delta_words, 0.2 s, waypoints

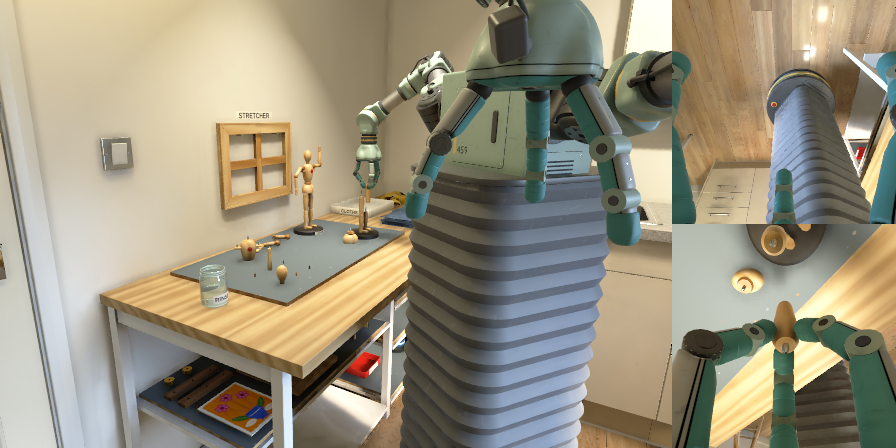R 120 247 1588, 0 100 -1, 94 0 -35, 16, tips 0 -15 146, 15 9 146, -13 7 146. L 148 68 345, 1 100 0, -100 1 5, 142, tips 0 82 147, 71 -41 147, -71 -41 147. Base. Camera 475, 0 24 97, 100 0 0

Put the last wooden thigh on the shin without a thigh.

R right 18 up 10 away 66 tipaway 0 close 15t500510496i488493493m513493493 L right 0 B500500500
